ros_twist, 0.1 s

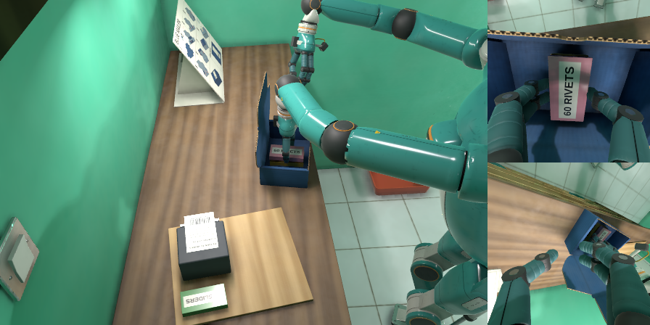R 603 -244 169, 5 46 -89, -70 65 30, 32, tips 0 -25 145, 12 24 146, -12 23 147. L 570 -37 42, 1 -2 -100, -23 97 -2, 50, tips 0 34 145, 12 -34 147, -12 -34 146. Base. Camera 284 902 907, 31 -67 -68, -93 -37 -6

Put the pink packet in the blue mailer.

right_twist: {linear: {x: 0.000, y: 0.000, z: 0.000}, angular: {x: 0.00, y: 0.00, z: 0.00}}
right_gripper: {position: 0.032}
right_thumb: {thumb_x: 0.000, thumb_y: 0.000, thumb_z: 0.000}
right_index: {index_x: 0.000, index_y: 0.000, index_z: 0.000}
right_middle: {middle_x: 0.000, middle_y: 0.000, middle_z: 0.000}
left_twist: {linear: {x: 0.000, y: 0.000, z: 0.000}, angular: {x: 0.00, y: 0.00, z: 0.00}}
left_gripper: {position: 0.037}
left_thumb: {thumb_x: 0.000, thumb_y: 0.090, thumb_z: 0.020}
left_index: {index_x: 0.000, index_y: -0.070, index_z: 0.010}
left_middle: {middle_x: 0.000, middle_y: -0.070, middle_z: 0.010}
cmd_vel: {linear: {x: 0.000, y: 0.000}, angular: {z: 0.00}}
